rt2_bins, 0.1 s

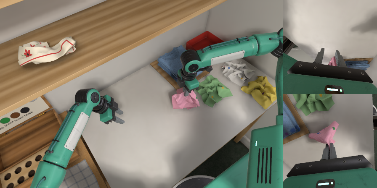R 516 -157 150, -6 1 -100, -98 17 6, 2. L 574 174 161, -18 -43 -88, 92 -38 0, 38. Base. Camera 134 279 938, 52 -26 -81, -53 -84 -7

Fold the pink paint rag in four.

0 127 125 132 127 127 117 253 128 128 128 128 128 128 166 128 128 128
